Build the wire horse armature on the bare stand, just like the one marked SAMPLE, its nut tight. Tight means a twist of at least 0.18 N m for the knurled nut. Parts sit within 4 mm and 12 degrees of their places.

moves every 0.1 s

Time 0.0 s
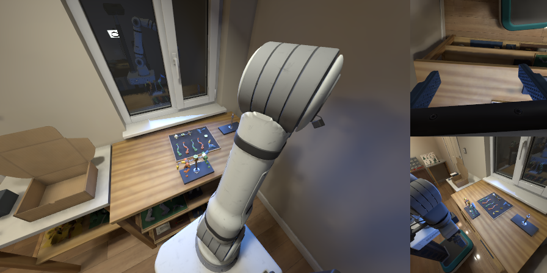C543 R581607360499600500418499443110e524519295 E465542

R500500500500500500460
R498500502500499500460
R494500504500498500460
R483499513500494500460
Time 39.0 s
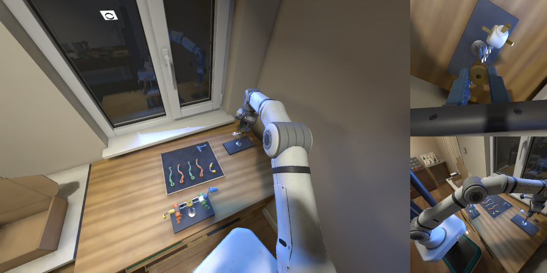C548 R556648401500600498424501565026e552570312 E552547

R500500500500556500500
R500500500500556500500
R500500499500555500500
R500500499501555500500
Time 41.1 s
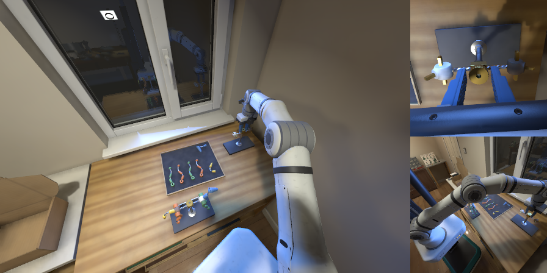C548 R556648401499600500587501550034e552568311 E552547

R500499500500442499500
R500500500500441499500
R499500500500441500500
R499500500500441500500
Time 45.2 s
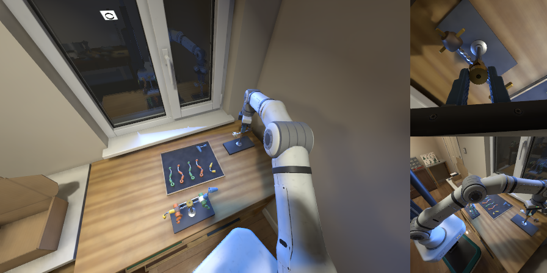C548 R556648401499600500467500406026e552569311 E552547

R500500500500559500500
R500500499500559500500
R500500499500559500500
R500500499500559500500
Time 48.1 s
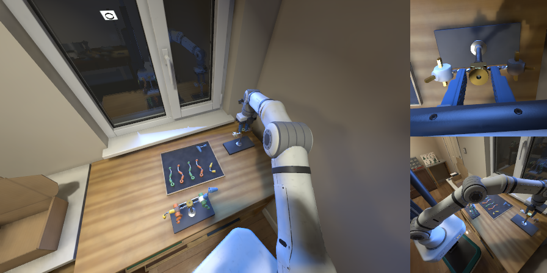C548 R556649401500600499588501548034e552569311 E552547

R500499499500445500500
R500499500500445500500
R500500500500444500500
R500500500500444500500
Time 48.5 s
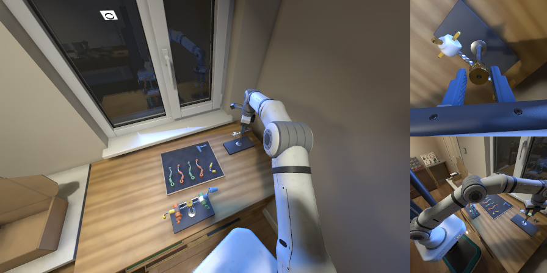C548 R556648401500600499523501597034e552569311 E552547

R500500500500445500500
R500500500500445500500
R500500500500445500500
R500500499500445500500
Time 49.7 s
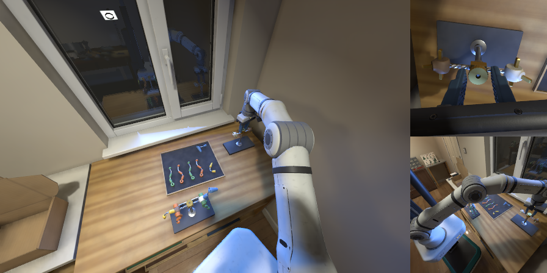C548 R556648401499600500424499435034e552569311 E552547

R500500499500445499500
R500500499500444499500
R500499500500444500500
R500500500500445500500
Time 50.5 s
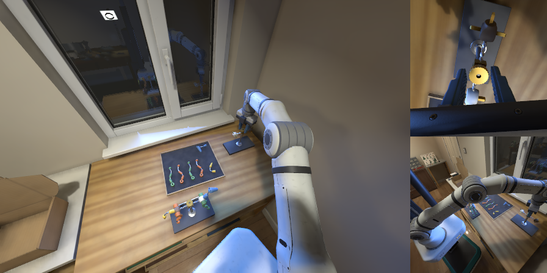C548 R556649401499600499573500431034e552569311 E552547

R500499500500448500500
R500499500501468500500
R500500500501489500500
hold
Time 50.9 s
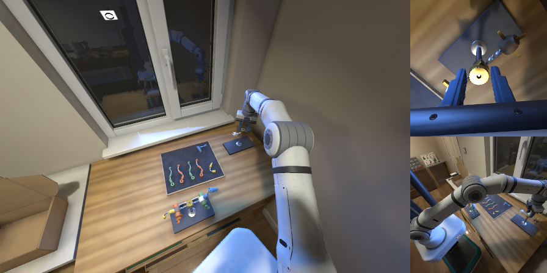C548 R556648401499600500597500474034e552569311 E552547

hold
R500500500500500500467
hold
hold
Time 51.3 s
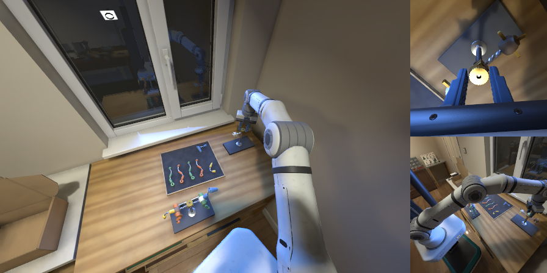C548 R556648401500600500597500474027e552569311 E552547

hold
hold
hold
R499500500500504500500
R499500500500523500500
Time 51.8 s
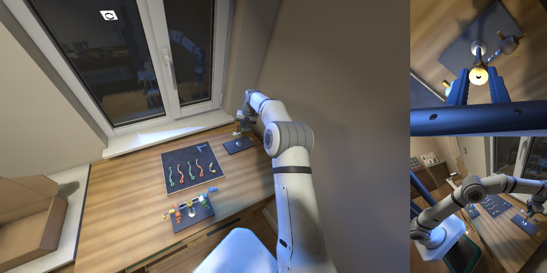C548 R556649401500600500596500472026e552569311 E552547

R499500500500544500500
R499500500500554501500
R500500500500555501500
R500500500500555500500
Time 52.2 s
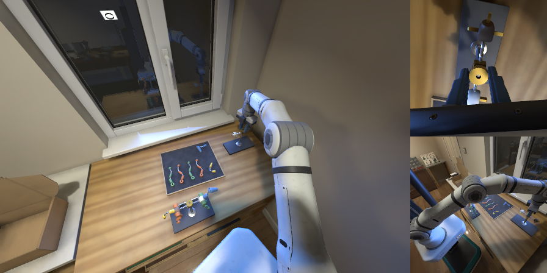C548 R556649401499600500552500415026e552569311 E552547

R500500500500555500500
R500500500500556500500
R500500500500556501500
R500500500500555501500
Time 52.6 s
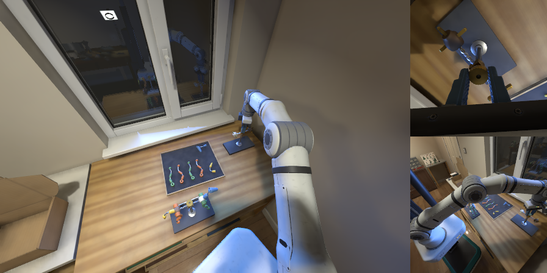C548 R556649401499600500471500404026e552569311 E552547

R500500500500555500500
R500500499500555500500
R500500499500555500500
R500500499500556500500
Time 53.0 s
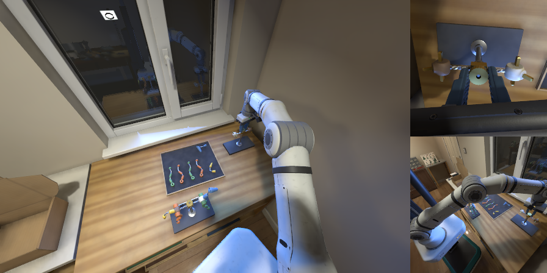C548 R556649401500600500410500457026e552569311 E552547

R500500499500556500500
R500500499500555501500
R499500499500555501500
R499500499499555500500
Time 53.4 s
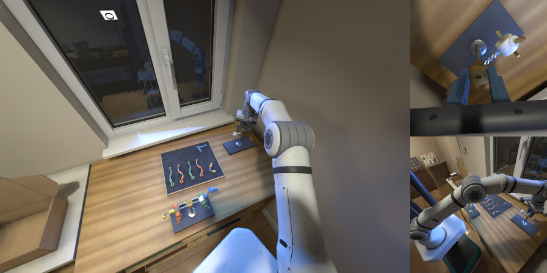C548 R556649401500600500408500538026e552568311 E552547

R500500500499555500500
R500500500500556500500
R500500500500556500500
R500500500500555500500
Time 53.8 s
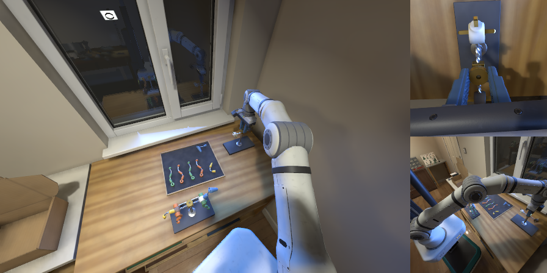C548 R556649401500600499467501594026e552569311 E552547

R500500500500555500500
R500500500500555500500
R500500500500556500500
R500500499500556500500
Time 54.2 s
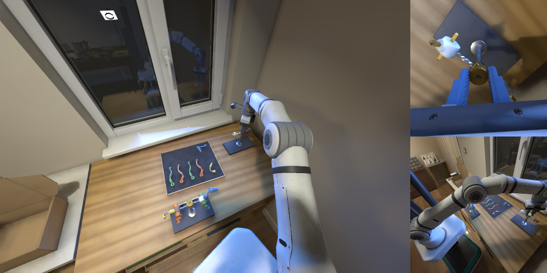C548 R556649401500600499548501588026e552569311 E552547

R500500499500555500500
R500500499500555500500
R500500499500552500500
R500500499500532500500
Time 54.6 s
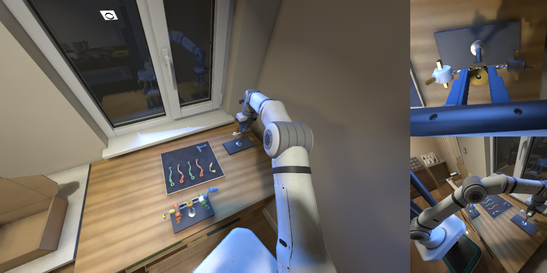C548 R556649401499600499597501526026e552569311 E552547

R500500499500511500500
hold
hold
R500500499500500500510
R500500499500500500508
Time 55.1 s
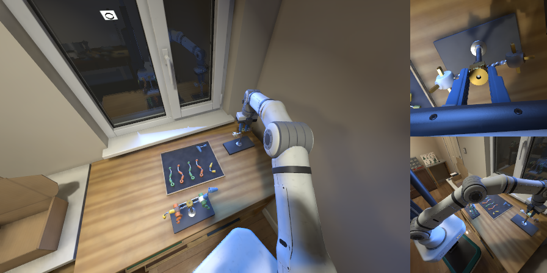C548 R556649401499600500599501515026e552569311 E552547

hold
hold
R499500500500495500500
R499500500500476500500
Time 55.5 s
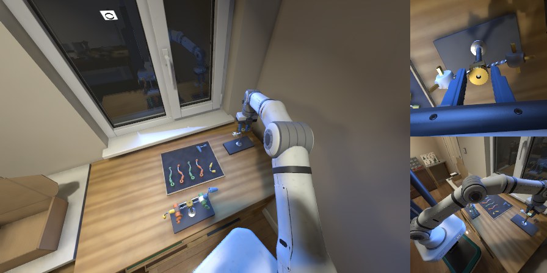C548 R556649401499600500598501518034e552569311 E552547

R500500500500456500500
R500499500500447500500
R500499500500445500500
R500500500500444500500
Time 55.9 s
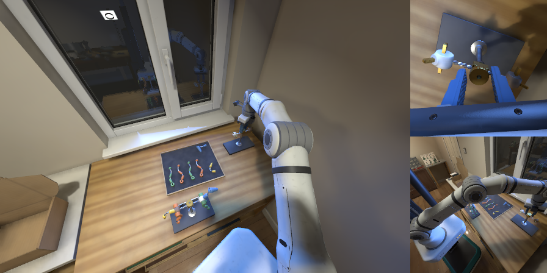C548 R556649401499600499561501579034e552569311 E552547

R500500500500445500500
R500500500500445500500
R500499500501445500500
R500499500501445500500
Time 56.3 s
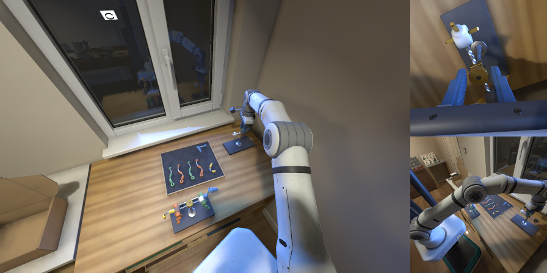C548 R556649401499600500482500598034e552569311 E552547

R500499499500444500500
R500501499499444499500
R500501500500445499500
R500500500500445500500
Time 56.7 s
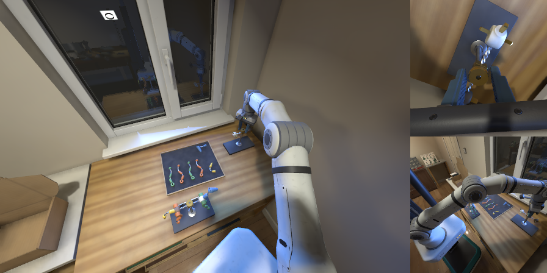C548 R556649401500600500415500552034e552569311 E552547

R500499500500445500500
R500500500500445500500
R500500500500445500500
R500499499500445500500
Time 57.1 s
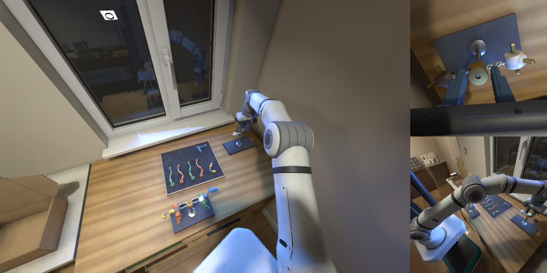C548 R556649401499600500404499472034e552569311 E552547

R500500499500445500500
R500500500500444499500
R500500500500444499500
R499499500500445500500
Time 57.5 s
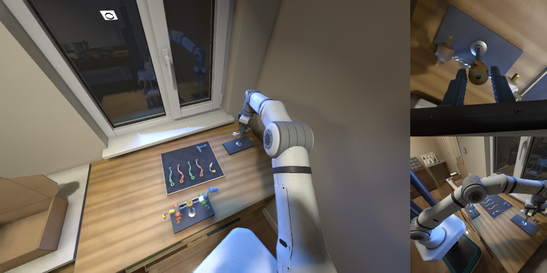C548 R556649401500600500457500410034e552569311 E552547

R500499500500445500500
R500500500500445500500
R500500500500445500500
R500500500500445500500
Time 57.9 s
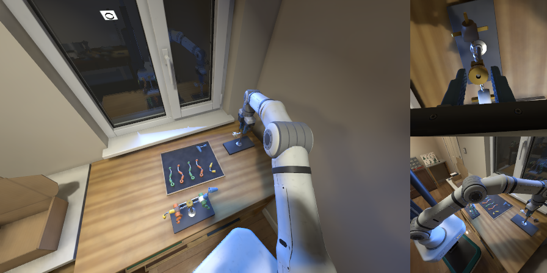C548 R556649401499600499538500408034e552569311 E552547

R500500500500445500500
R500500500500444500500
R500499500501448500500
R500499500501468500500
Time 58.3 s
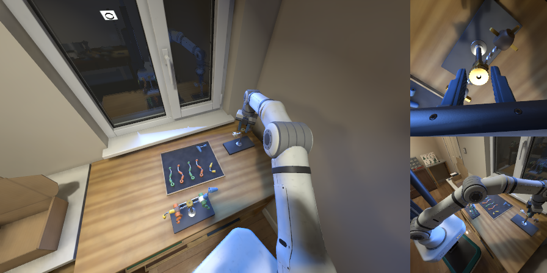C548 R556649401499600499594500465034e552569311 E552547

R500499500500489500500
hold
hold
R500500499500500500467
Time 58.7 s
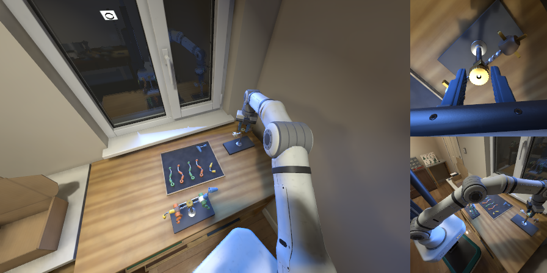C548 R556649401499600499597500474034e552569311 E552547

hold
hold
hold
hold
hold
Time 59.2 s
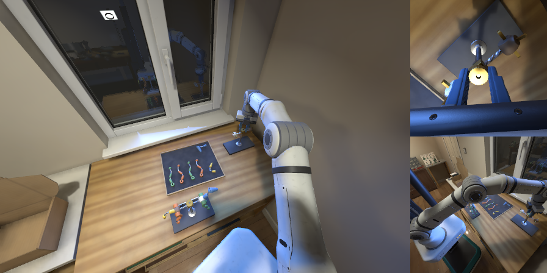C548 R556649401500600499597500475026e552569311 E552547

R500499500500504500500
R500499500500524500500
R500499500500544500500
R500499500500553500500
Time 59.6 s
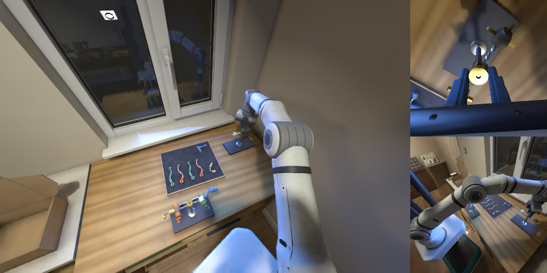C548 R556649401499600499582500443026e552569311 E552547

R500500500500555500500
R500500500500556500500
R500500500500556500500
R500500500500555500500
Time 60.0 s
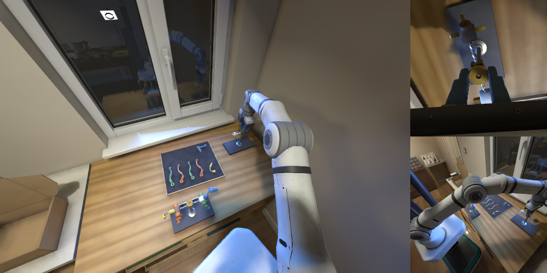C548 R556649401499600499513499401026e552569311 E552547

R500500500500555500500
R500500500500555500500
R500500499500555500500
R500500499500556500500
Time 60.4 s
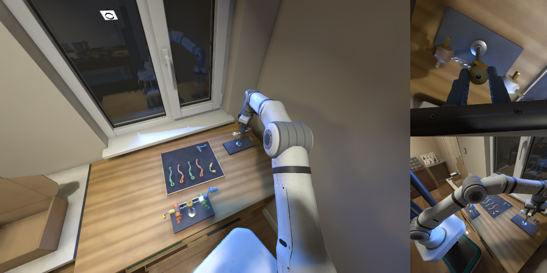C548 R556649401499600500435499424026e552569311 E552547

R500500499500556500500
R500500499500555500500
R500500499500555500500
R500500499500555500500
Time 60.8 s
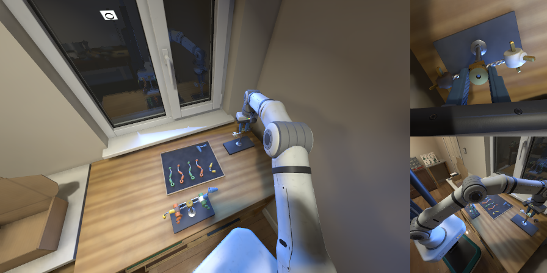C548 R556649401500600500400500497026e552569311 E552547

R500500499500555500500
R499500499500556500500
R499500499500556500500
R499500499500555501500
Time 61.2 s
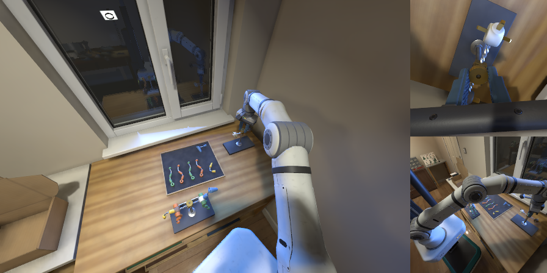C548 R556649401500600500431500573026e552569311 E552547

R499500499500555501500
R499500499500555500500
R499500499500555500500
R499500499500556501500
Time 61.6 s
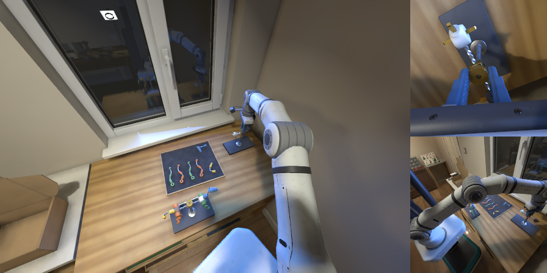C548 R556649401500600500507500600026e552569311 E552547

R499500500500556501500
R499500500500555500500
R499500500500555500500
R499500500500555500500
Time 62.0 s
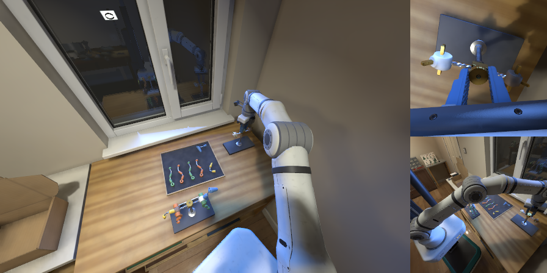C548 R556649401500600499579501561026e552569311 E552547

R499500500500552500500
R499500500500532500500
R499500500500511500500
hold
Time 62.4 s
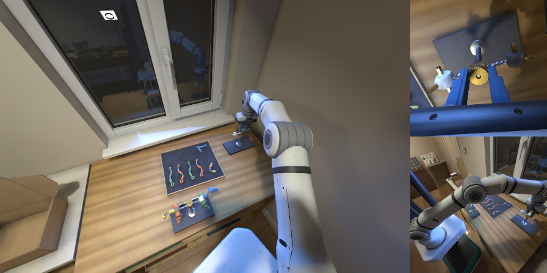C548 R556649401500600499599500516026e552569311 E552547

hold
R499500500500500500510
R499500500500500500507
hold
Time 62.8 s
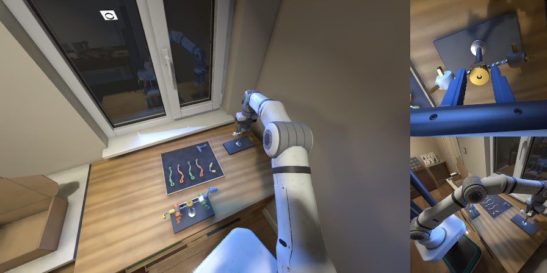C548 R556649401500600499599500515036e552569311 E552547

hold
R501499500500496500500
R501499500500477500500
R500500500500456500500
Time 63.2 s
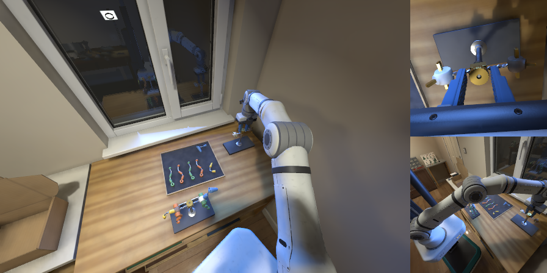C548 R556649401500600499592501539033e552569311 E552547

R500500500500447500500
R500500500500445500500
R500500500500445500500
R500499500500445500500
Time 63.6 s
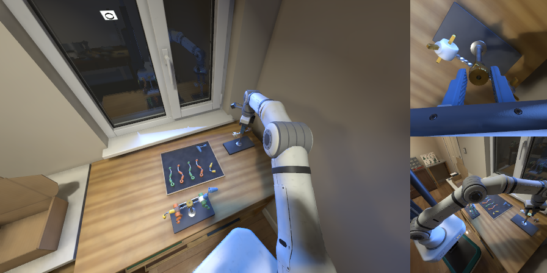C548 R556649401500600500534500594033e552569311 E552547

R500499500500445500500
R500500499500445500500
R500500499500445500500
R500500500500445500500
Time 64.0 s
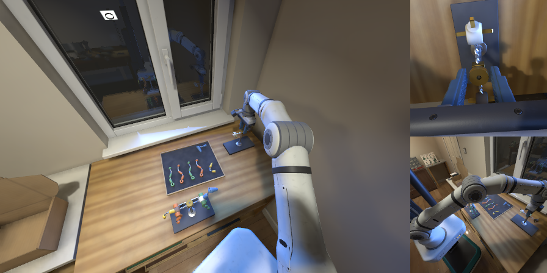C548 R556649401500600500453500588033e552569311 E552547

R500500500500445500500
R500500500500445500500
R500499500500445500500
R500500500500445500500
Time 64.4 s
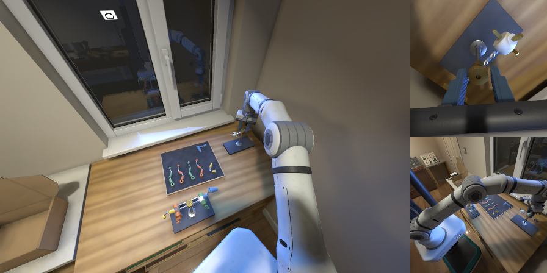C548 R556649401499600500403499525033e552569311 E552547

R500500500500445499500
R500500500500449499500
R499499499500468500500
hold
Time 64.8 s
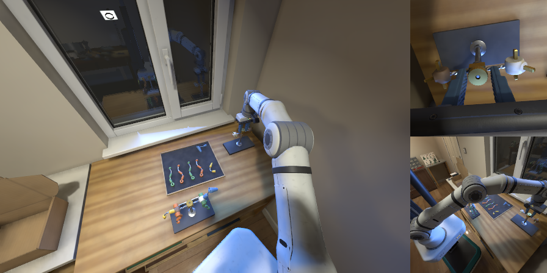C548 R556649401499600500406499466033e552569311 E552547

R500500500
hold
R500500500500500500467
hold
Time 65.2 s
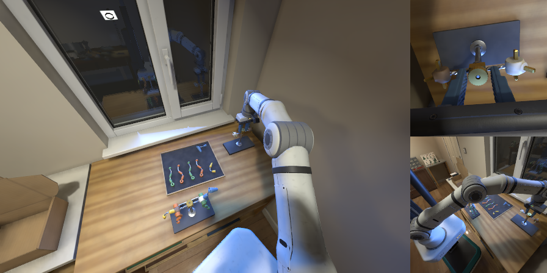C548 R556649401499600500406499466032e552569311 E552547

hold
hold
R499500500500503500500
R499500500500520500500
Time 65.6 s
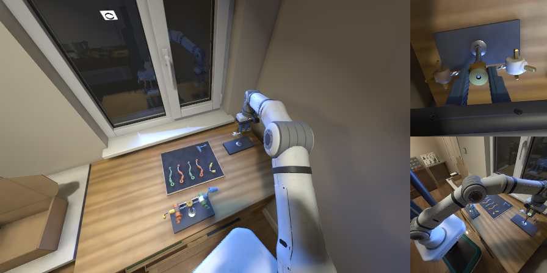C548 R556649401499600500404499471026e552569311 E552547

R499500500500538500500
R499500500500545500500
R500500500500547500500
R500500500500547500500
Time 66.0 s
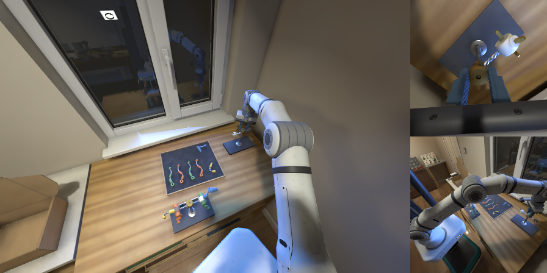C548 R556649401500600500408500538026e552569311 E552547

R500500500500547500500
R500500500500547500500
R500500500500546501500
R500500500500539501500
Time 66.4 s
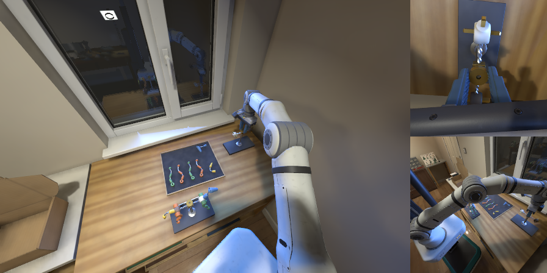C548 R556649401500600500453500588026e552569311 E552547

R500500500500531500500
R500500500500527500500
R500500500500526500500
R500500500500526500500
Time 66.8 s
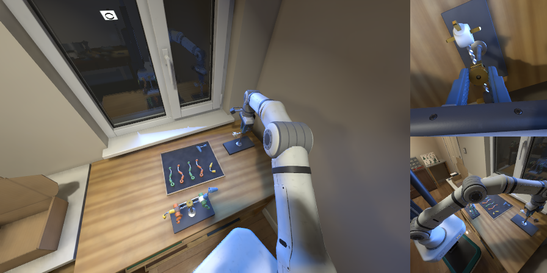C548 R556649401500600500492500600026e552569311 E552547

R500500500500526500500
R500500500500526500500
R500500499500525500500
R500500499500520500500
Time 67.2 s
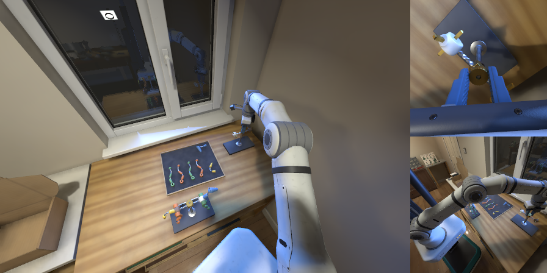C548 R556649401500600500529500596026e552569311 E552547

R500500499500513500500
R500500499500510500500
R499500500500509500500
R499500500500508500500
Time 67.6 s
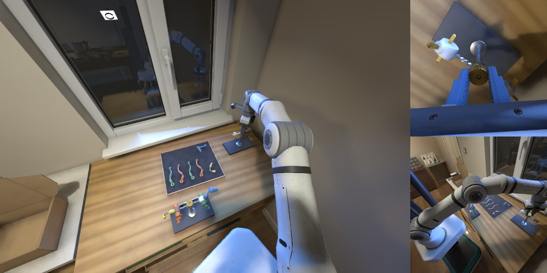C548 R556649401500600500543500590026e552569311 E552547

R500500499500509500500
R500500499500516500500
R500500499500522501500
R500499500500497500500
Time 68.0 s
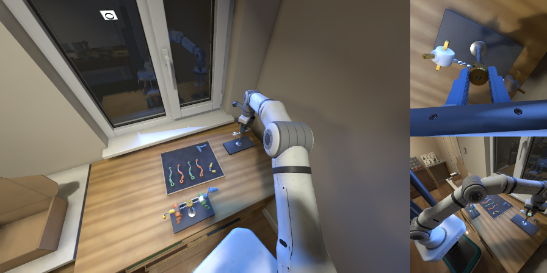C548 R556649401499600500560500580026e552569311 E552547

hold
hold
hold
hold
R500500500500505500500
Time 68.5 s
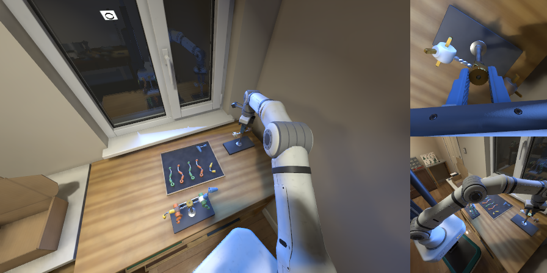C548 R556649401500600500553500585026e552569311 E552547

R500500500500512500500
R500500500500515500500
R500500500500514500500
R500500500500510500500
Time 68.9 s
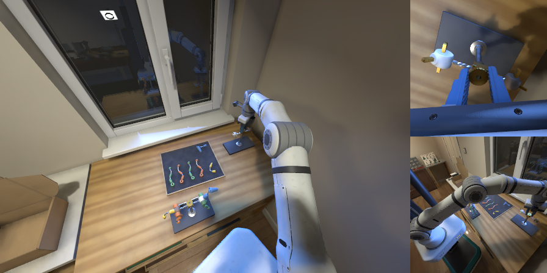C548 R556649401500600499567500574026e552569311 E552547

hold
hold
R500499500501501500510
hold
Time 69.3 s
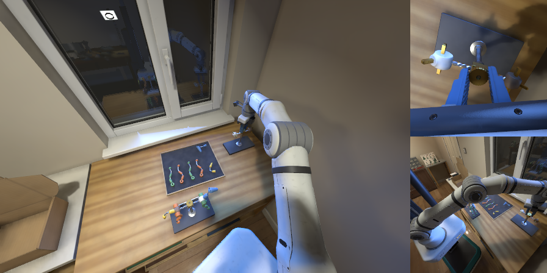C548 R556649401500600500569500573026e552569311 E552547

hold
hold
R500500499
hold
